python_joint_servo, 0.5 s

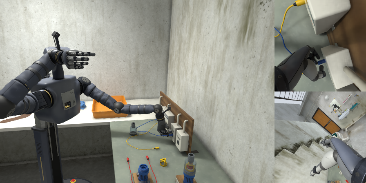R joints 117 60 -59 127 42 -101 149, 479 -275 685, 94 33 1, 33 -94 2, 96, tips 15 -12 123, 21 106 124, 4 106 125, -13 107 122, -28 104 102. L joints 55 11 -8 44 13 -79 136, 764 291 70, 69 -40 -60, 35 -54 76, 13, tips 18 -27 107, 17 -67 108, 6 -44 74, -10 -40 66, -21 -39 60. Torso joints 687. Base. Camera 926 -943 748, -32 91 -27, 94 33 2
right.servo_j([2.046, 1.042, -1.034, 2.217, 0.736, -1.756, 2.604])
right.gripper.move(0.096)
right.move_thumb(0.015, -0.012, 0.123)
right.move_index(0.021, 0.106, 0.124)
right.move_middle(0.004, 0.106, 0.125)
right.move_ring(-0.013, 0.107, 0.122)
right.move_little(-0.028, 0.104, 0.102)
left.servo_j([0.959, 0.190, -0.146, 0.773, 0.234, -1.375, 2.370])
left.gripper.move(0.013)
left.move_thumb(0.018, -0.027, 0.107)
left.move_index(0.017, -0.067, 0.108)
left.move_middle(0.006, -0.044, 0.074)
left.move_ring(-0.010, -0.040, 0.066)
left.move_little(-0.021, -0.039, 0.060)
torso.move(0.687)
base.move(0.000, 0.000, 0.000)

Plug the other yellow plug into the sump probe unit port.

right.servo_j([2.047, 1.043, -1.034, 2.215, 0.736, -1.755, 2.602])
left.servo_j([0.920, 0.245, -0.263, 1.188, 0.158, -1.648, 2.372])
left.move_thumb(0.017, -0.027, 0.106)
left.move_middle(0.007, -0.044, 0.074)
left.move_little(-0.022, -0.039, 0.060)
